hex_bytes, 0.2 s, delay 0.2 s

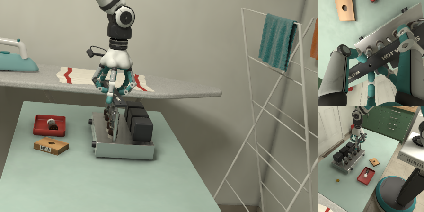R -93 401 1446, 2 100 0, 96 -2 27, 35, tips 0 -27 132, 93 -30 143, 14 21 133, -14 21 133, -100 -32 140. Camera 603, 4 28 96, 99 -14 0

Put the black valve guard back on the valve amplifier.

94684787D8007FB821DE1800800800800800800800800800800800800800800800
